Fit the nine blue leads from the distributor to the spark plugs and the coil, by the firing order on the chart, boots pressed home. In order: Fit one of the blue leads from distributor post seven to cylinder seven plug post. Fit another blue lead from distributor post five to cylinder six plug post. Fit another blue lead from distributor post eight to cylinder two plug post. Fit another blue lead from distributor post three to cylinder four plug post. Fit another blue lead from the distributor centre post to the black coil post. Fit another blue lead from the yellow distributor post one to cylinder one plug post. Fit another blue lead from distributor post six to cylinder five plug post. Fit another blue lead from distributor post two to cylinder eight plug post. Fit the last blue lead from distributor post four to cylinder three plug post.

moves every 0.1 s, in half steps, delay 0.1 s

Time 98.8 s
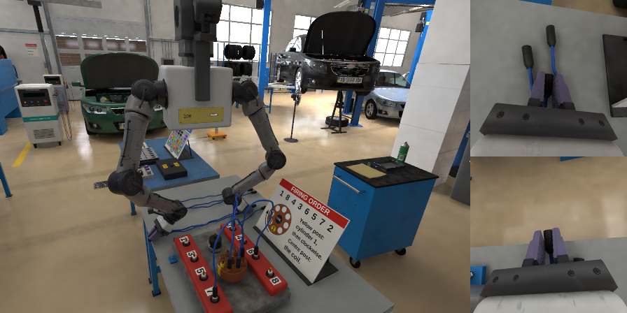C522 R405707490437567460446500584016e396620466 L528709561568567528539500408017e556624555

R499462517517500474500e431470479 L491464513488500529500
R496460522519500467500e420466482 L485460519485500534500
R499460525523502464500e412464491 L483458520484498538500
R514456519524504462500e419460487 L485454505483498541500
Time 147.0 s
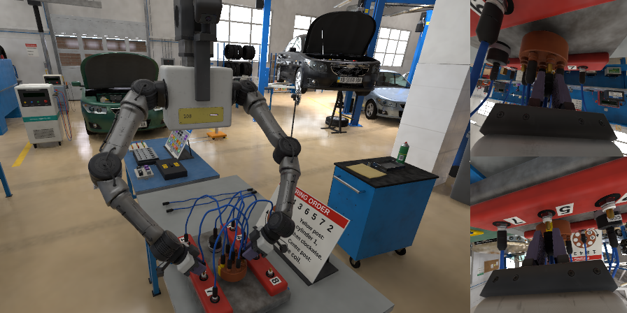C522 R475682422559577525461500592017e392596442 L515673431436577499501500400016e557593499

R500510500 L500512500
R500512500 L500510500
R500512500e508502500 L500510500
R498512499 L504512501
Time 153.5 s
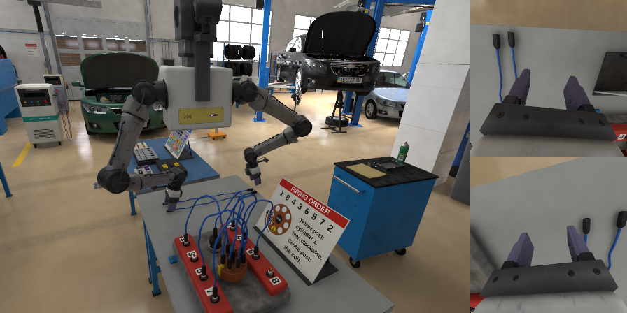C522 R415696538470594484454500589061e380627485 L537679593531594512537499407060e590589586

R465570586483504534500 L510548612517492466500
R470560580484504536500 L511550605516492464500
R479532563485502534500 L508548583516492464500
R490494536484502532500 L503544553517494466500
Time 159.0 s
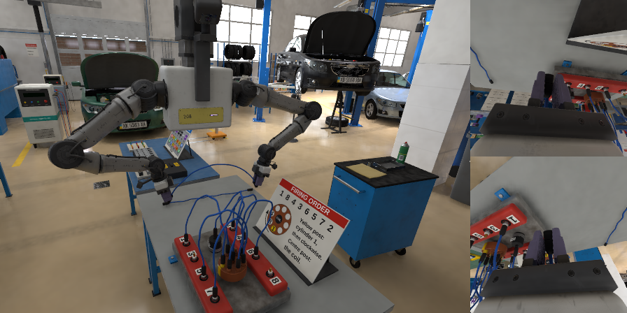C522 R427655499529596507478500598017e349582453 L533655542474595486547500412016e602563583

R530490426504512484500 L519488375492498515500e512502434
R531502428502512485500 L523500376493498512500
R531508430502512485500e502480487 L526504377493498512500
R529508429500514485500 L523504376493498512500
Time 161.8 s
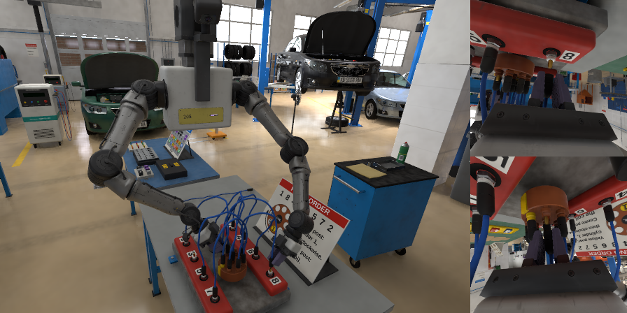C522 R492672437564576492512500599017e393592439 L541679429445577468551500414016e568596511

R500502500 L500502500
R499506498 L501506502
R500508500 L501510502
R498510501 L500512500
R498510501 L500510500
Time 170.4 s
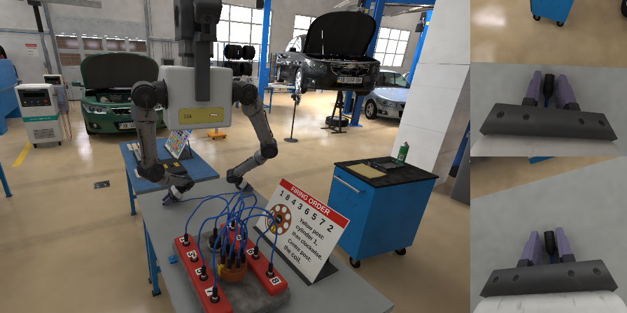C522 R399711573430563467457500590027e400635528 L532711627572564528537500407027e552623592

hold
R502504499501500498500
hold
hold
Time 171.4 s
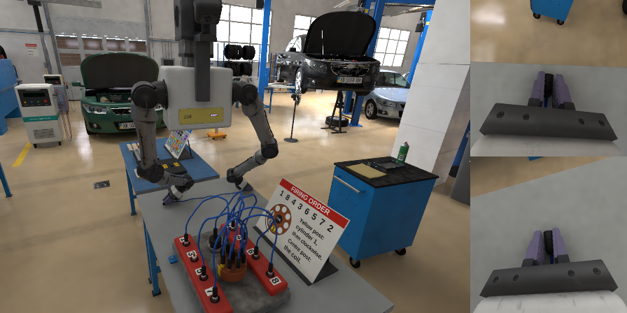C522 R399710574434568469457500590017e398636526 L532710627568568527537500407017e555621592

R497466520512500471500e472498462 L488466516488500529500
R498460521517500466500e461496460 L486460517486500536500
R501456518518500463500e440492466 L484456509485500540500
R515458495518502461500e427486459 L479458479485498540500
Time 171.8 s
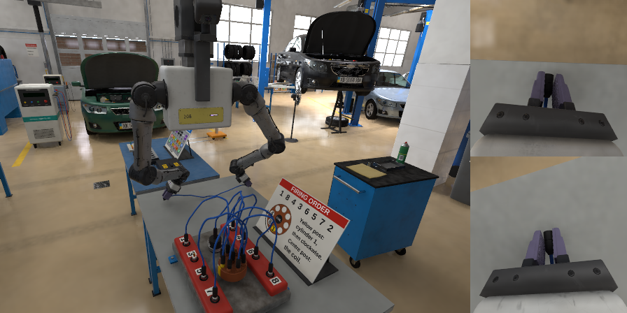C522 R399701578452585478457500590017e388635519 L529701630549585519537500407017e566613595

R533464465518504461500e426482449 L475462443484496538500e559448503
R553472432514506464500e440480432 L475472403484494536500e555452494
R562478415514506469500 L478478385484494532500e548462477
R567482409512506471500 L477482375486494529500e540472465
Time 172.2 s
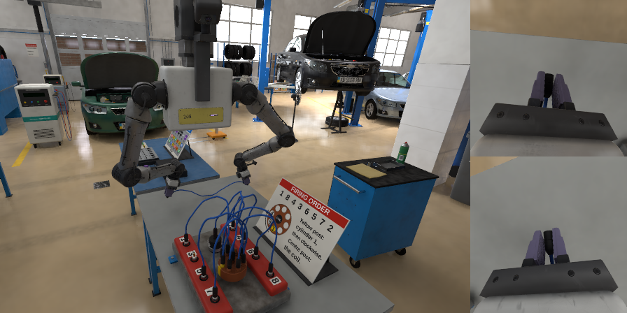C522 R408694567475596490461500592017e376631505 L523695613524596511540500408017e577603592

R566484407510506472500 L477482373487494527500e535478462
R565482410510508472500 L475482374487494527500e530482462
R565482410510508472500 L475482376485494527500e526482463
R563480412510506472500 L475478376485494527500e526482463
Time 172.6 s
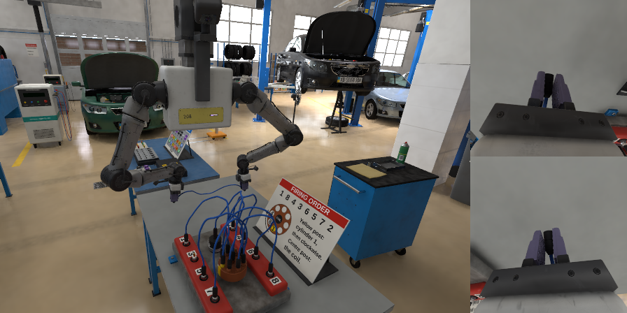C522 R422691547495600498466500594017e374625487 L518691586504600502544500410017e584599584

R558474416508506472500 L478470379487496527500e526480461
R548464423508506477500 L482454382487502527500
R538456430507506481500 L486438389488508524500
R529452437506504484500 L488428397488510524500
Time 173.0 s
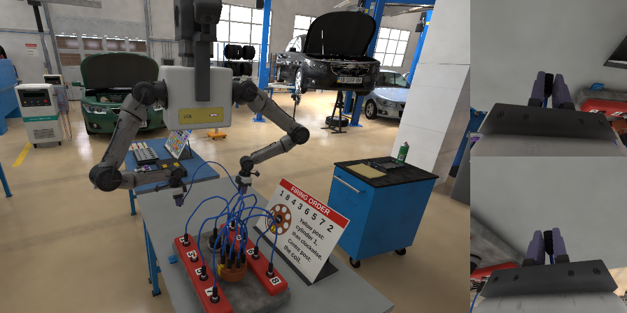C522 R433683531513599504470500595017e370618473 L514681561485599493543500410016e590594577

R524450441504504486500 L489426399488512524500
R524450441504504486500 L491426398490512522500
R525450436504504484500 L494428397490512522500e528458448
R523456422504506484500 L503440393490506524500
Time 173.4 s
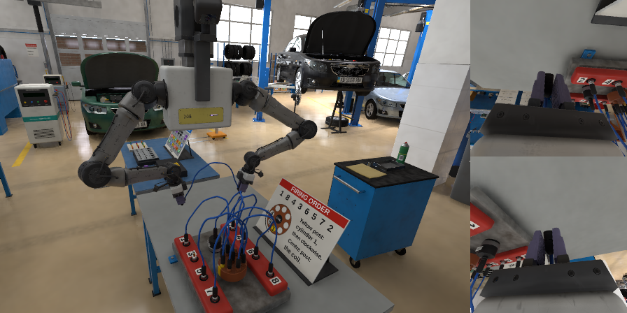C522 R438672517523597506472500596017e365609465 L512665540468594488535500406016e596585568

R521462410506508484500e471438452 L516454387492498523500
R521470396505512482500e467430453 L532470382494490521500
R520478385504512480500e466430462 L542484381493484517500
R518484384504512480500e468434470 L546492382491482517500
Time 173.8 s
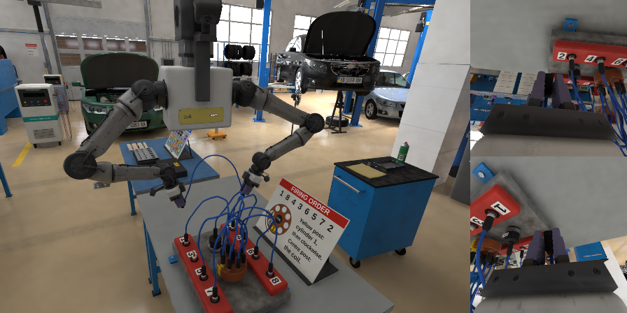C522 R442666496536593507480500598017e358595455 L517658515455587481540500409016e600576558

R519484382503514480500e473438473 L546494382491480517500
R520482379503514480500 L550494381491480517500
R520482379503512480500 L548496381490480516500
R518484380503512480500 L548496381488480516500
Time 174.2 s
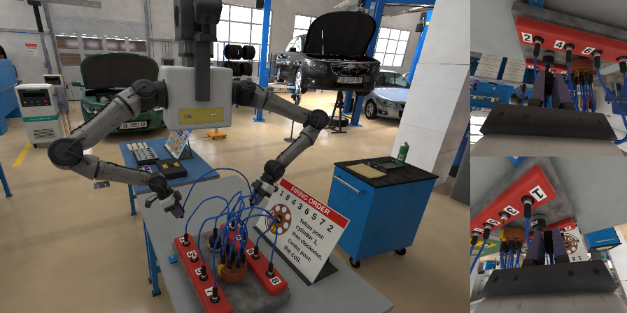C522 R446662471550587506489500599017e354583450 L527657490448579468553500415016e600571548

R519486382501514481500 L542496381490480516500
R525492394501512483500 L525502380491480511500
R527502410499510484500 L497512386493480506500
R528518448500506487500 L460526414498484501500
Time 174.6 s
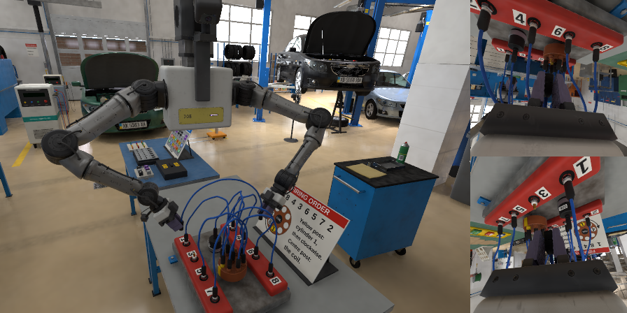C522 R451661448561579501498500600017e356578446 L532657464447572455564500424016e596570532

R527532486500504494500 L434536440503488497500
R528540502 L426540453507488494500
R530544502499500498500 L426536453507490494500
R530546495 L433534457
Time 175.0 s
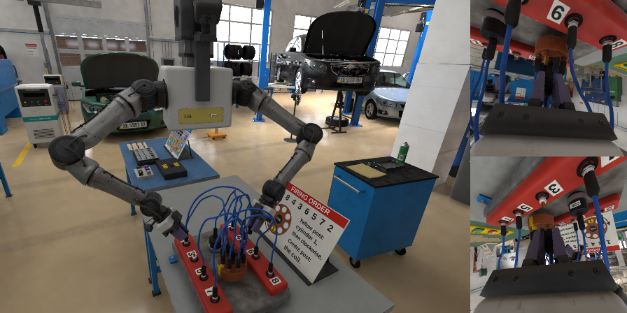C522 R457667446563577500499500600017e360582445 L519664454452575454570500428016e588585529

R529550493 L445532462501496498500
R527544492 L462528470
R519536494 L474522476501498498500
R511524497 L485514486
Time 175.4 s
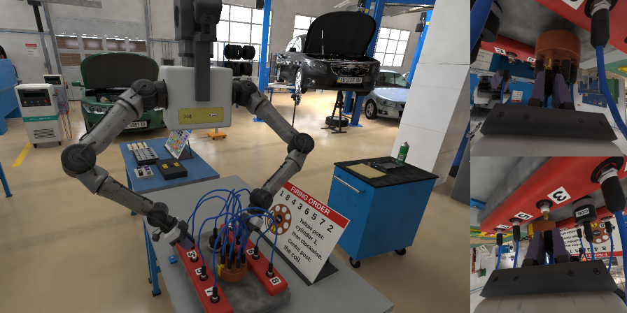C522 R463677445564577501499500600017e369589445 L509670446454576454571500430016e578595522

hold
hold
hold
hold
R500502500
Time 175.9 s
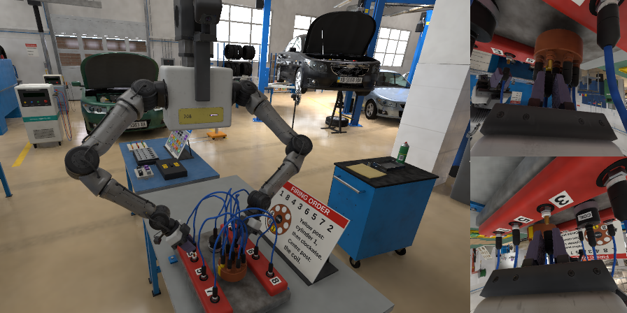C522 R463679444564577501499500600017e371591445 L507672445455577454572500430016e575596520

R498504499 L500504500
R498508501 L500510500
R498510501 L501512502
R500510500 L501510502
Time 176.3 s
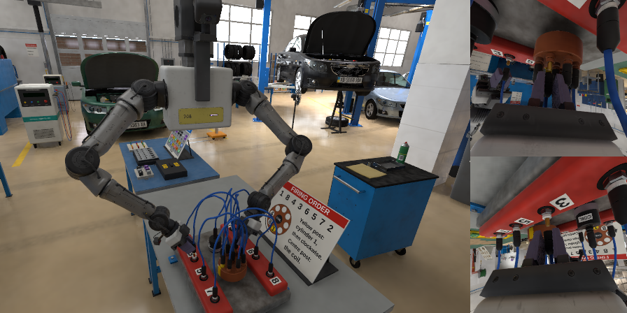C522 R463680444564577501499500600017e371592445 L507673445455577454572500430016e575597520

R500510500 L500510500
R500512500 L499510498
R500512500 L500510500
R500510500 L502510501
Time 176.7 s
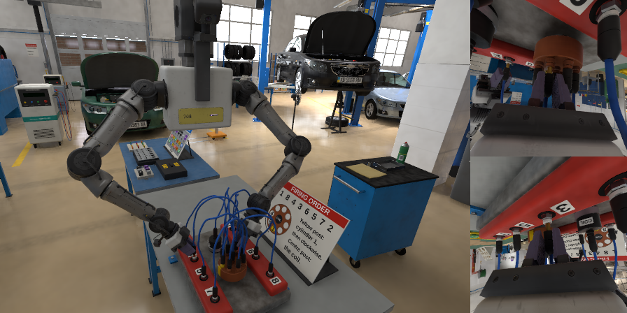C522 R463683444564577501499500600017e372593446 L507675445455577454571500430016e574598520

R500510500 L500510500
R498510501 L501512502
R498512499500502500500 L501514502
R498514499 L501516502
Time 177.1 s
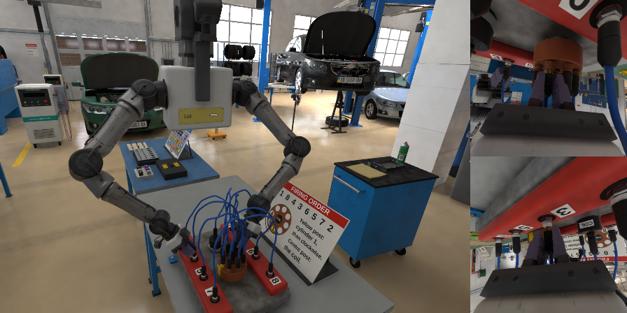C522 R463684444565576501499500600017e373594446 L507677445454576454571500430016e573598520

R498514499 L501516502
R498516499 L501520502
R498520501 L501522502
R498520501 L501520502
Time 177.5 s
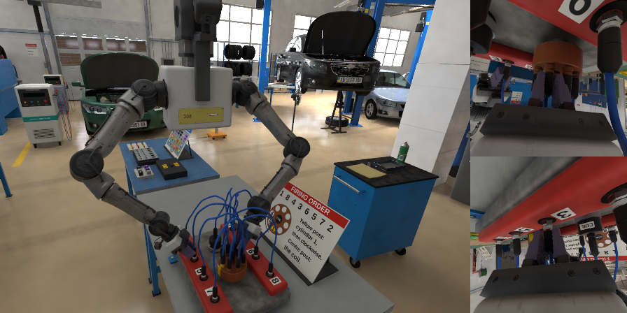C522 R463686444565576501499500600017e373594446 L507678445454576454571500430016e573599519

L501518502
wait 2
R498506501 L500508500
R498500501 L500500500
R498498501 L500498500
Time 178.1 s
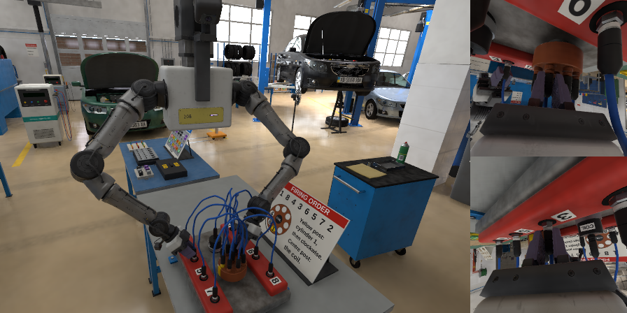C522 R463686444565576500499500600017e373595447 L507678445454576454571500430016e573599519

L500498500501500498500
hold
hold
R500500500
hold
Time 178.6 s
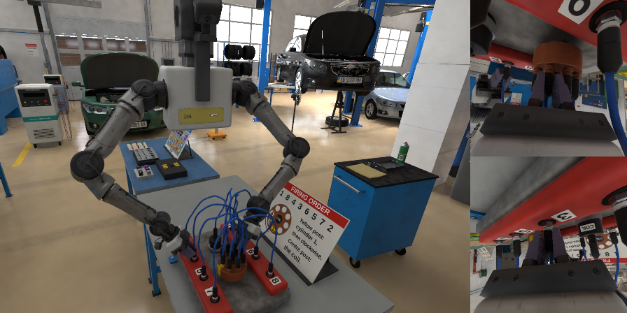C522 R463686444564576500500500600017e374595447 L507678445455577454571500430016e573599519

hold
hold
R500500500500500500510 L502498499500500500510
R500500500500500500506 L502498499500500500506
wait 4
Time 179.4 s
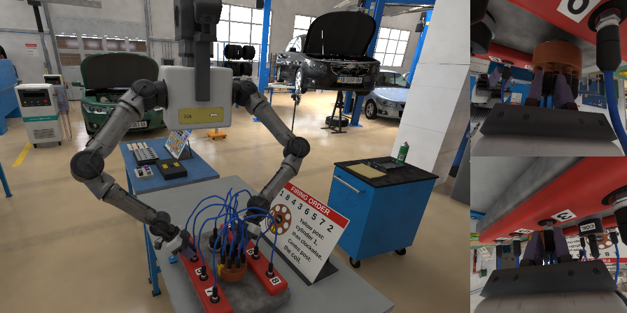C522 R464686444564576500500500600023e374595447 L507678445455577454571500430022e573599519

R494496500 L504496505
R481484499 L512484513
R466472500 L524470524
R456464499 L537458533499502502500
